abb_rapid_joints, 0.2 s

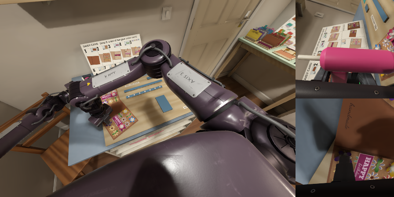R joints 94 -9 -110 79 -71 8 141, 419 109 38, 0 0 -100, 60 -80 0, 0. L joints 57 52 -79 78 1 34 -14, 660 136 144, 51 -85 -11, -21 0 -98, 48. Torso joints 699. Base. Head -23 55. Camera 123 -25 599, 53 -22 -82, -38 -92 0
T_ROB_R: MoveAbsJ [94.2,-8.9,-110.0,79.0,-70.5,7.6,141.3], vmax, fine, tool0;
T_ROB_R: g_MoveTo 0.0;
T_ROB_L: MoveAbsJ [56.9,52.0,-79.4,78.3,1.2,33.7,-13.8], vmax, fine, tool0;
T_ROB_L: g_MoveTo 47.6;
Set_torso [699.2];
Set_base [0.0,0.0,0.0];
Set_head [-22.6,55.0];

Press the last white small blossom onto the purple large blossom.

T_ROB_R: MoveAbsJ [93.3,-9.2,-110.5,78.4,-70.0,7.0,141.2], vmax, fine, tool0;
T_ROB_R: g_MoveTo 0.3;
T_ROB_L: MoveAbsJ [56.9,52.1,-79.4,78.3,1.2,33.7,-13.8], vmax, fine, tool0;
T_ROB_L: g_MoveTo 47.0;
Set_base [0.0,-0.1,0.0];
